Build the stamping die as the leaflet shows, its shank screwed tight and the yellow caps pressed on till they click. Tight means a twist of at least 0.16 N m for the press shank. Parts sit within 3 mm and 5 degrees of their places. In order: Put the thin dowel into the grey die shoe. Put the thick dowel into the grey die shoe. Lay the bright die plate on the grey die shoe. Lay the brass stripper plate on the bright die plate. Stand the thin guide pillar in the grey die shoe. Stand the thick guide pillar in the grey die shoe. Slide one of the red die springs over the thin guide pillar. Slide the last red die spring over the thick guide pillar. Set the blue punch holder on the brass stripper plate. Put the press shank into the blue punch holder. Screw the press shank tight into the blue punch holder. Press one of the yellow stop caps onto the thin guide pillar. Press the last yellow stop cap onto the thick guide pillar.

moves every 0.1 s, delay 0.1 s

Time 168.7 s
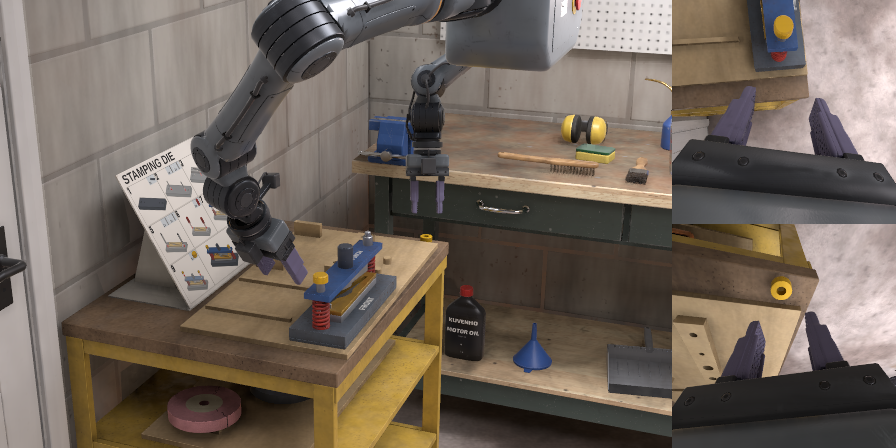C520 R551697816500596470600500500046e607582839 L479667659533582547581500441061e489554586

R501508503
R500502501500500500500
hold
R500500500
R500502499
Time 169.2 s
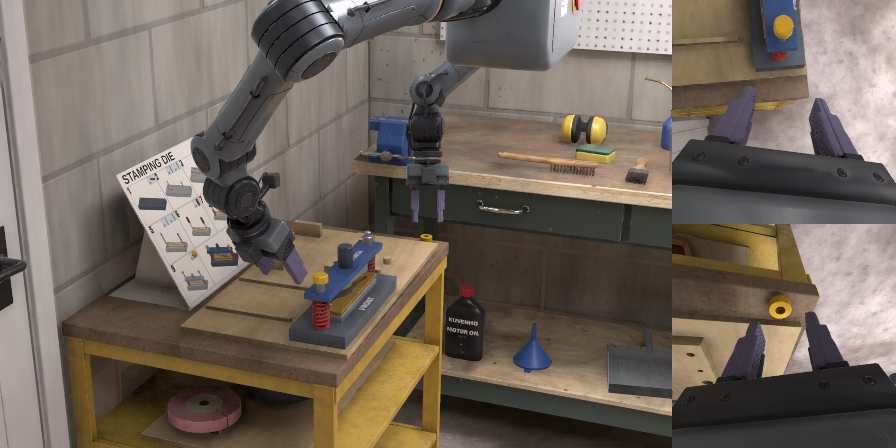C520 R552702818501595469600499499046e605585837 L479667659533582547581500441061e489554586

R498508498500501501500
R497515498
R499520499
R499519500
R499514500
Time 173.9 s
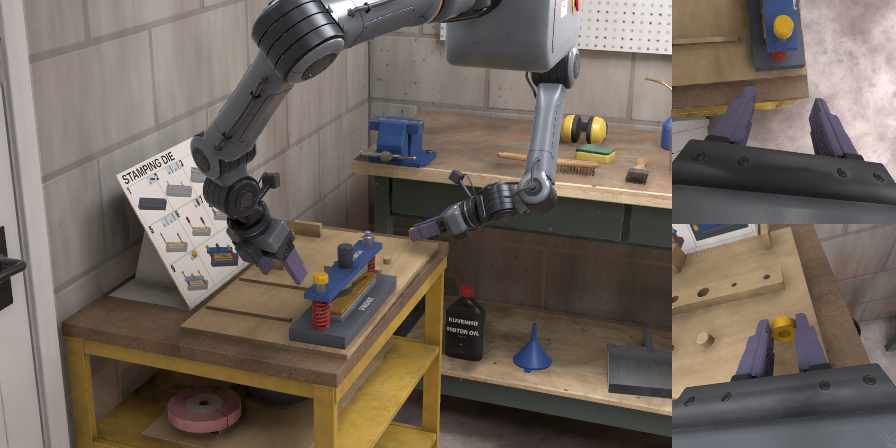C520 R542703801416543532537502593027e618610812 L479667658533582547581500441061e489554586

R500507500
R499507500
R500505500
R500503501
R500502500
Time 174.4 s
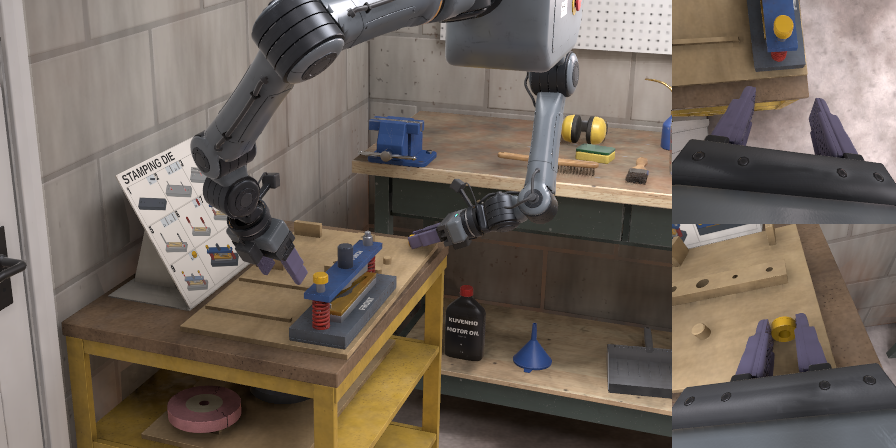C520 R542706800414541532535500594027e617613808 L479667659533582547581500441061e489554586

hold
hold
R500501500500500500517
hold
hold
hold
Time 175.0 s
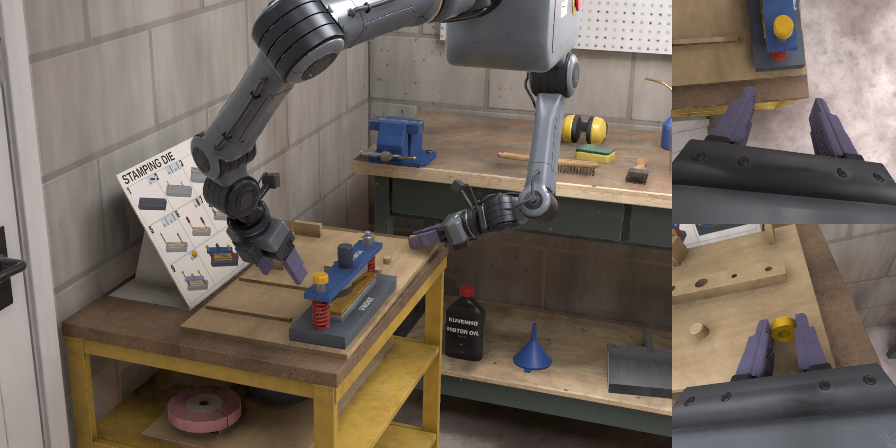C520 R542707800414540532535500594027e617614807 L479667659533582547581500441061e489554586

hold
hold
R500500500500500498500
R500499500499500495500
R499498500497500491500
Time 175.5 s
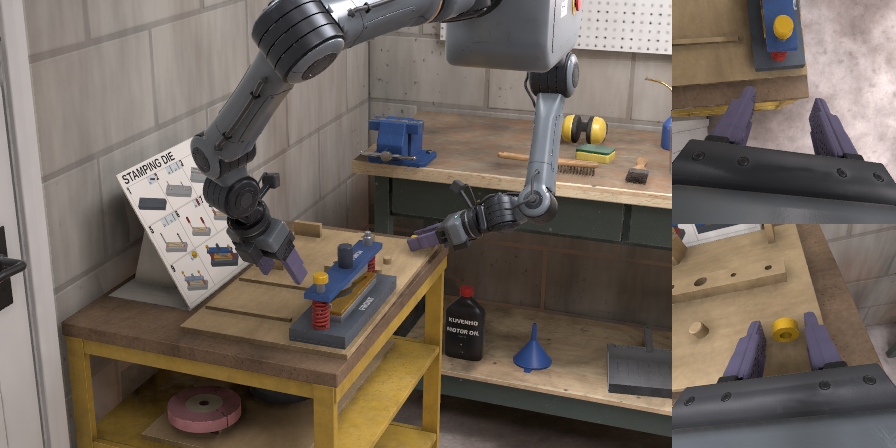C520 R542707800415542532535500594044e617613808 L479667659533582547581500441061e489554586

R499496501494500487500
R500496501493500484500
R500498501493500482500
R500500500493499482500
R500501499493499482500
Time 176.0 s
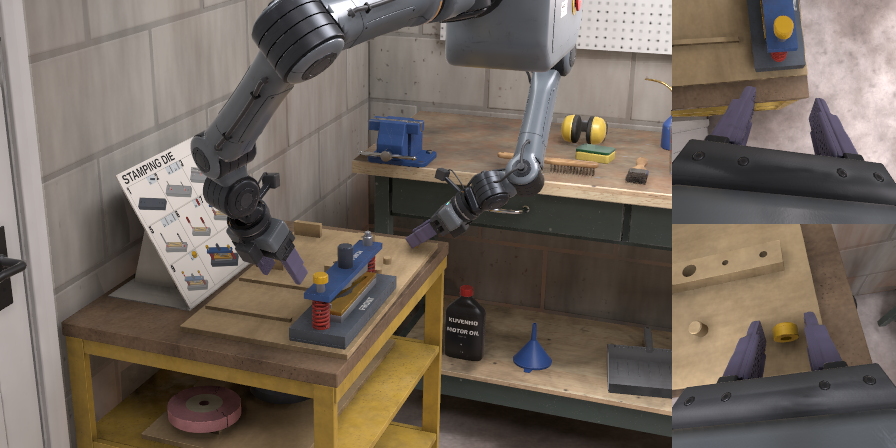C520 R542706800429565527535500594044e617603821 L479667659534582547581500441061e489554586

R500501499493500482500
R499500500493500482500
R500500500493500482500
R500501500493500482500
R500501500493500482500
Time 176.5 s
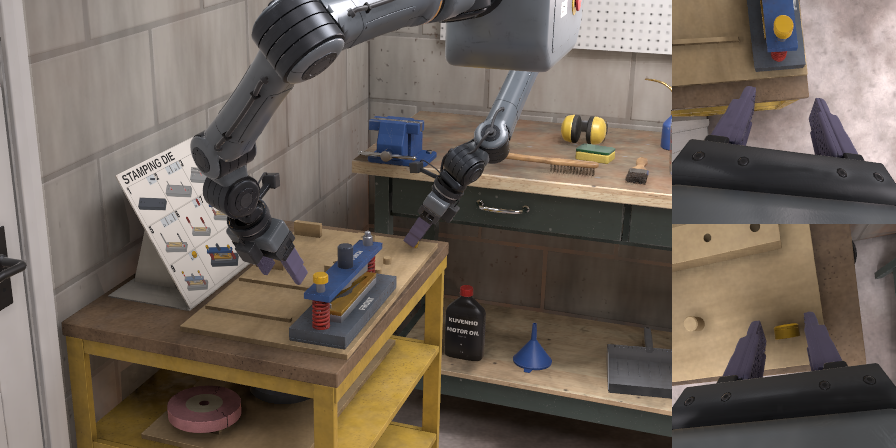C520 R542706800454587517535500594044e613592831 L479667659533582547581500441061e489554586

R500501500493500482500
R501501500492500481500e478502503
R501502500492500481500
R500503501493501481500
R501504499493501481500
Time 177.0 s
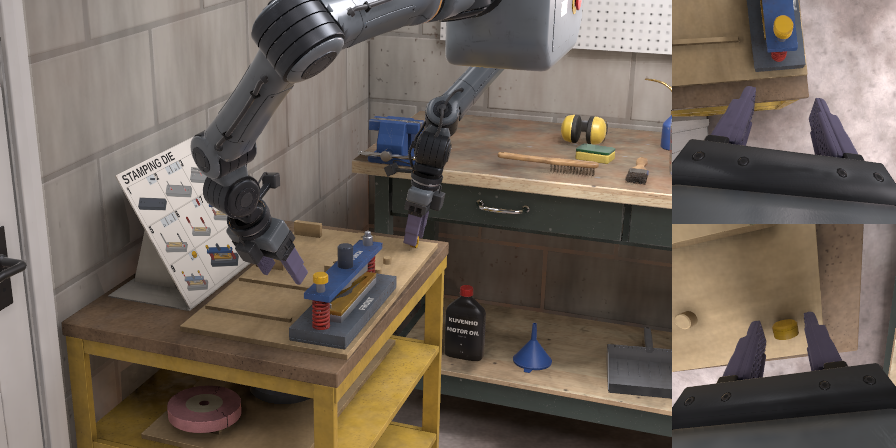C520 R542706800486599505534500594044e603592834 L479667659533582547581500441061e489554586

R501504499493500481500
R501504499493500481500
R501503498493501483500
R500502498495501488500
R500502498497501492500
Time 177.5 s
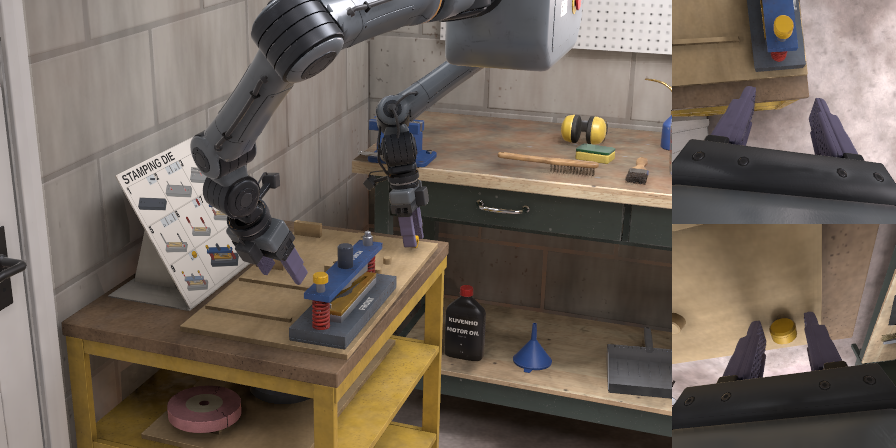C520 R543708800519598493534500594044e587600829 L479667659533582547581500441061e489554586

hold
hold
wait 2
R500500500500500500460
R500500500500500500460
R500500500500500500460
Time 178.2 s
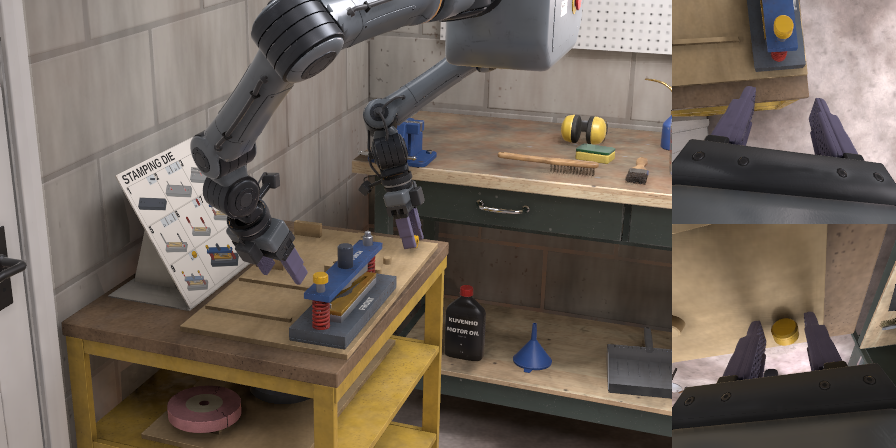C520 R543708800526596491535500594044e583601827 L479667659533582547581500441061e489554586

hold
R500500500500500500461
hold
R500498500
R500493500
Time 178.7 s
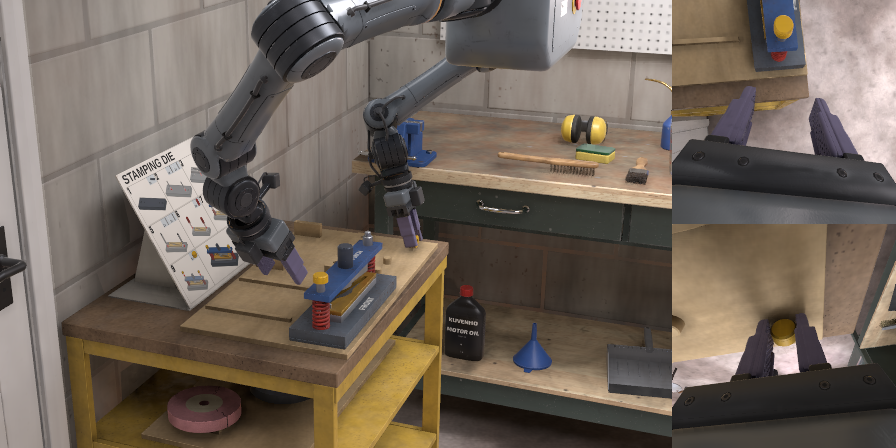C520 R543708800526596491535500594027e582601827 L479667659533582547581500441061e489554586

R500488500
R500483501
R498482498500499502500e503489510
R494483490500497508500
R491484483501496513500
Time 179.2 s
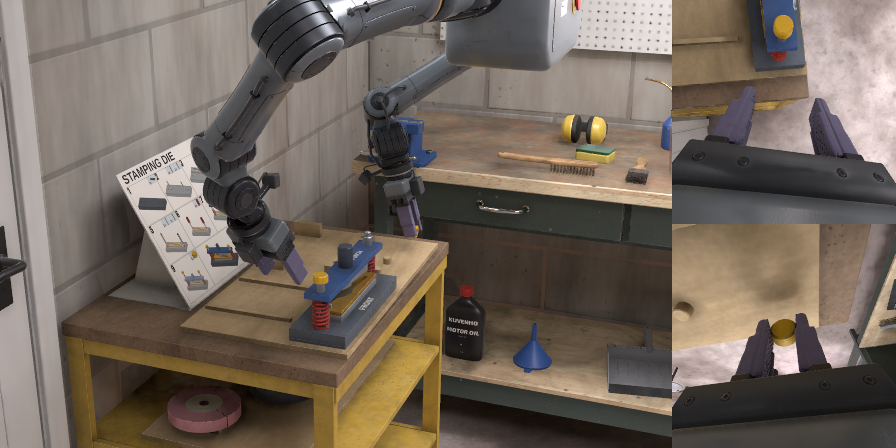C520 R542701800524597491534500594027e584598830 L479667659533582547581500441061e489554586

R490484478501496516500
R488485477501495517500
R487487479501495518500
R488489479501495518500
R489489479501495518500
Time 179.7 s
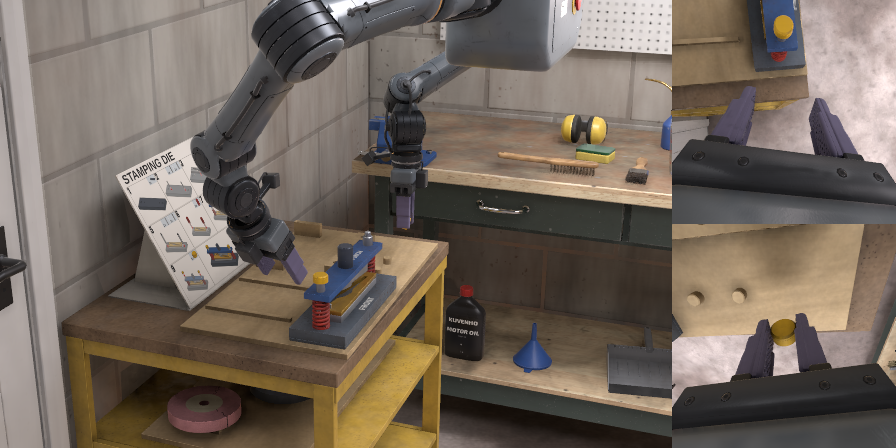C520 R536693789496600494525507597027e594593834 L479667659533582547581500441061e489554586

R488489478501495519500
R487489477501495519500
R488489476501495519500
R488489477501495519500
R488489477502495519500
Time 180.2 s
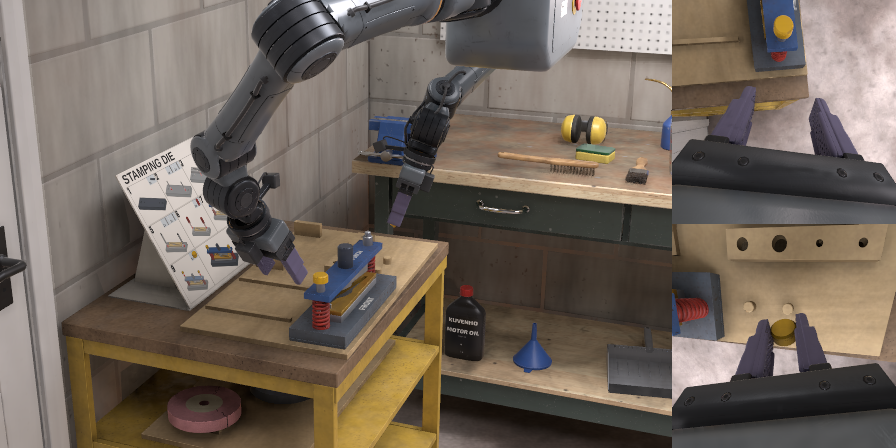C520 R530687776464593494513512599027e605590834 L479667659534582547581500441061e489554586

R487488477502495519500
R487488476501495519500
R488488477502495519500
R488488477502495519500
R489487476502495518500e499518485
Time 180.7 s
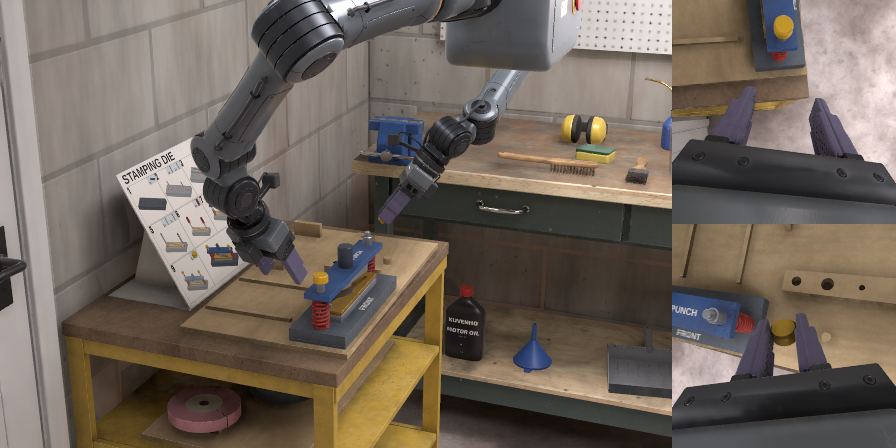C520 R524680764438578491501512599027e610597828 L479667659533582547581500441061e489554586

R489487476502495518500e496518485
R489488478502496519500e498517483
R491490478501495519500
R492491480501495518500
R492494482501496516500
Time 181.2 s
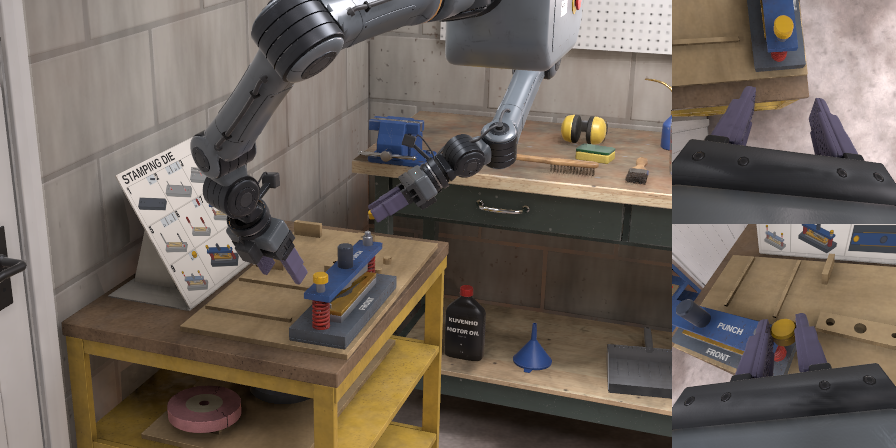C520 R517673751414549486487506599027e609606820 L479667659533582547581500441061e489554586

R492499481501496514500
R493505483501497511500
R496510490500498507500
R499510496500499503500
R500506499
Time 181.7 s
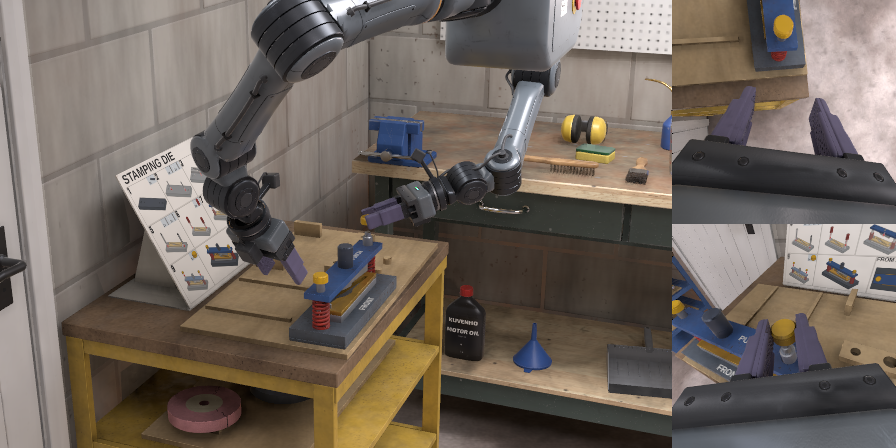C520 R514674742406528481480501598027e607614811 L479667658533582547581500441061e489554586

hold
hold
hold
R500501500
R500502500500500499500
R501504500
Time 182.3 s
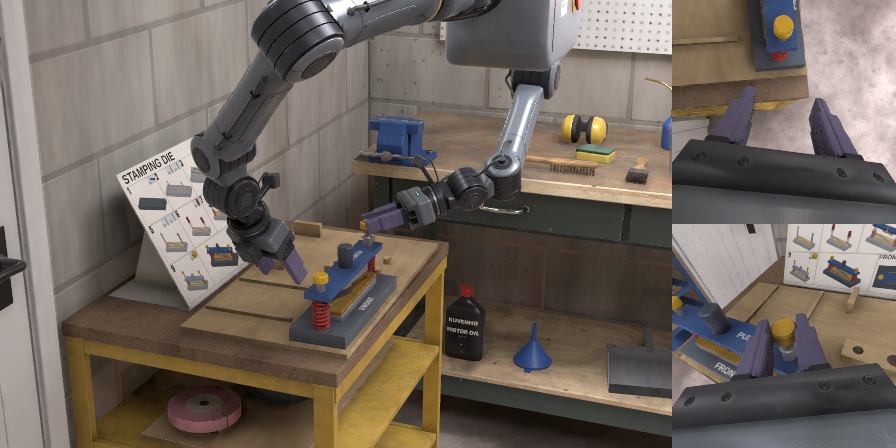C520 R514676742406528481480500598027e607614810 L479667659533582547581500441061e489554586

R501505500
R500506500
R499506500
R500506500
R500505500
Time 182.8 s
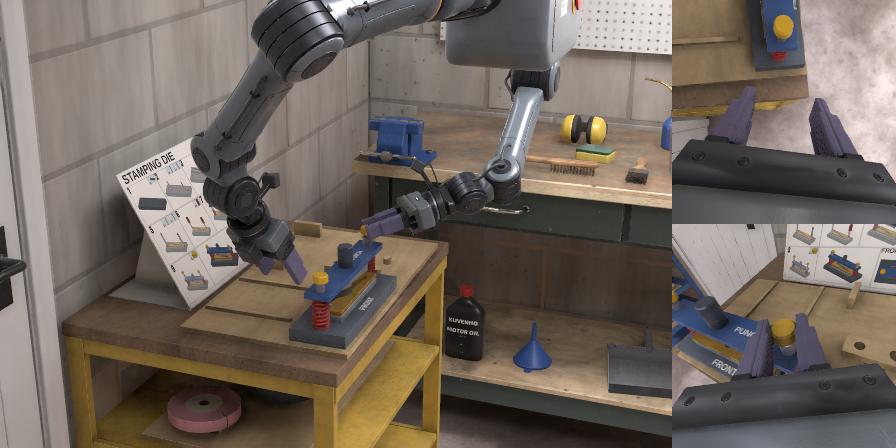C520 R514679742406528480480501598027e607615809 L479667659533582547581500441061e489554586

R500505500
R500506500501500499500
R500508500
hold
R500500500500500500500
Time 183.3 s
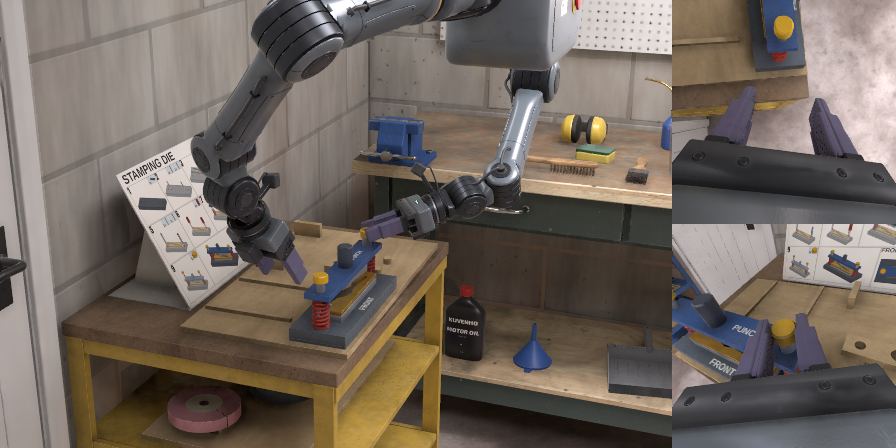C520 R514680742406527481480500598027e607616808 L479667659533582547581500441061e489554586

R501500500500500499500
hold
hold
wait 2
R501500500500500499523
hold
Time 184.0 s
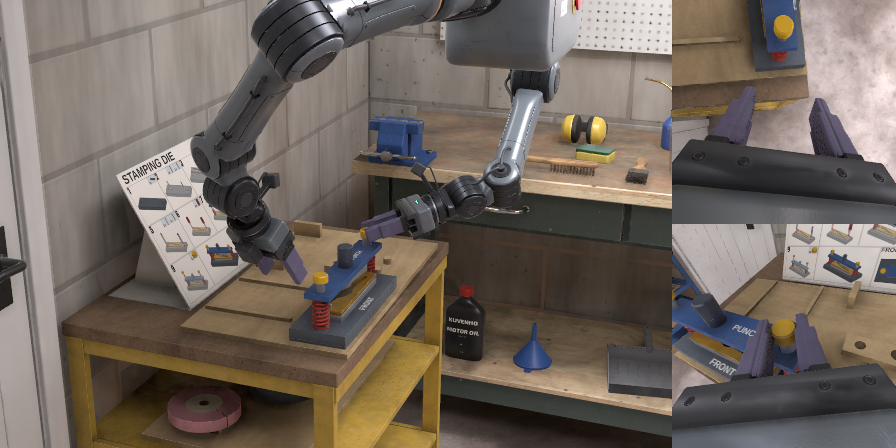C520 R514680742406528481480500598027e607616808 L479667659533582547581500441061e489554586

hold
R501500500500500499500
hold
hold
hold
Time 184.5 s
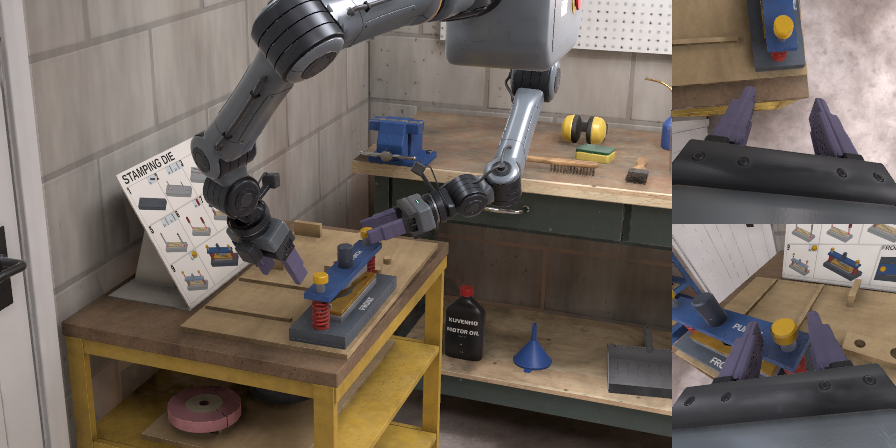C520 R514680742406529481480500598050e607616808 L479667659533582547581500441061e489554586

R505495501
R511488503
R516482505501500496500
R518478506502500491500
R517476507503499487500
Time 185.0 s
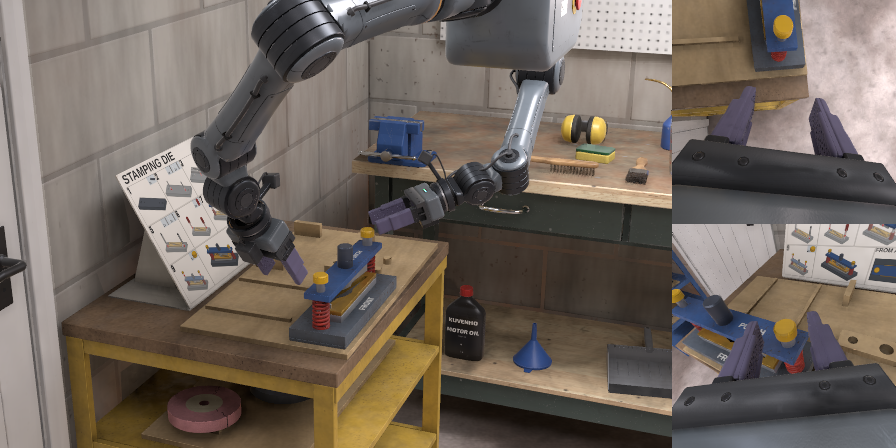C520 R519674743408533481480500598050e610612812 L479667659534582547581500441061e489554586

R516477507503499485500
R515478507503500484500
R514479507503500484500
R512482506503500487500
R509486505502500490500
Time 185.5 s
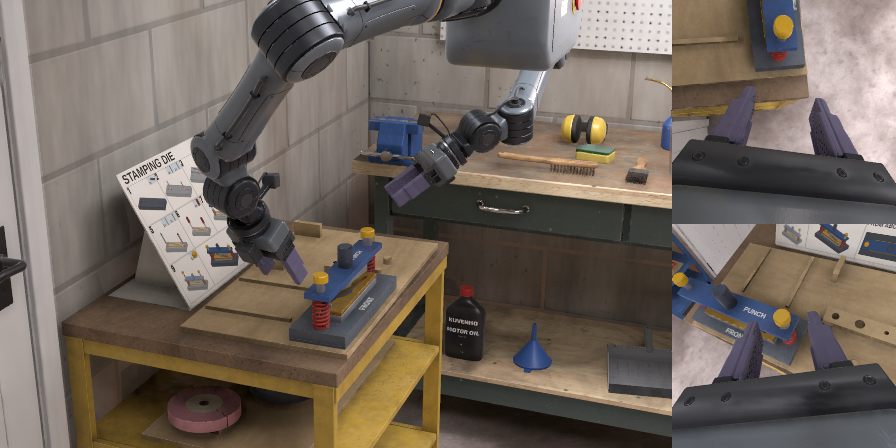C520 R527662747420557483479500598050e614601823 L479667659534582547581500441061e489554586

R506492503501500494500
hold
R500500500
hold
hold
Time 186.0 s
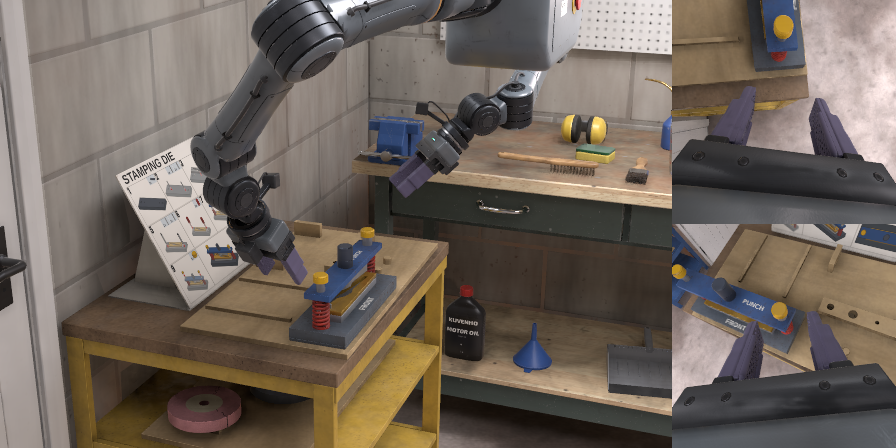C520 R530658748426565484479500598050e615598826 L479667659533582547581500441061e489554586

hold
hold
hold
hold
hold
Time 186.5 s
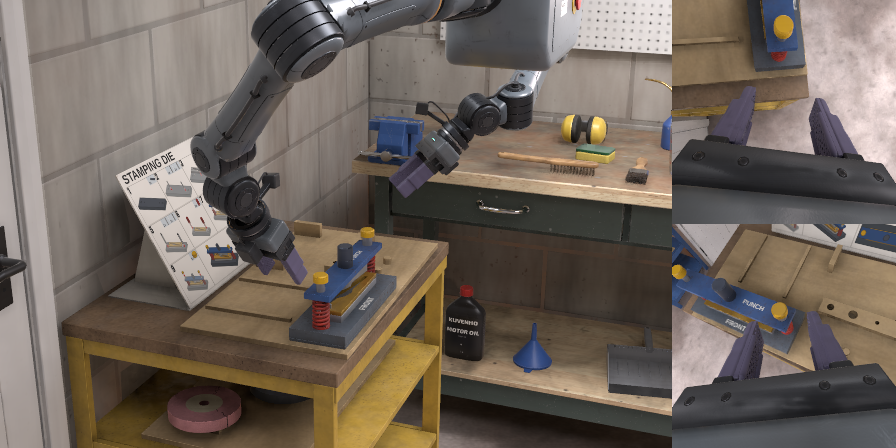C520 R530658748426565484479500598050e615598826 L479667659533582547581500441061e489554586

hold
hold
hold
hold
hold
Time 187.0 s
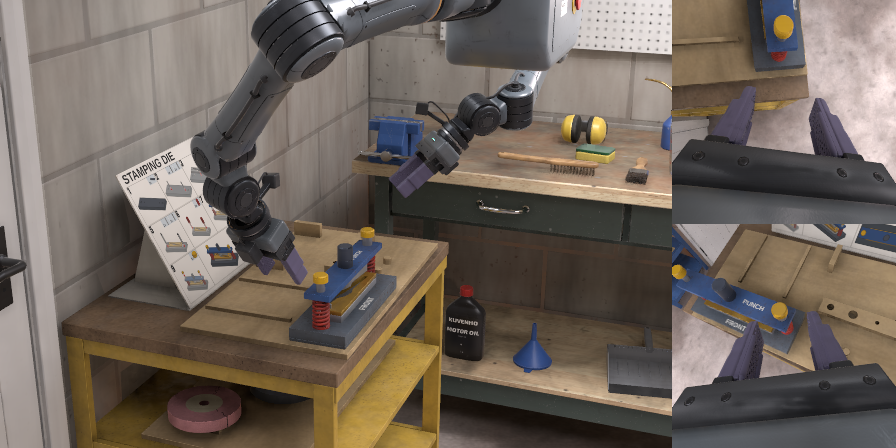C520 R530658748426565484479500598050e615598826 L479667659533582547581500441061e489554586

done
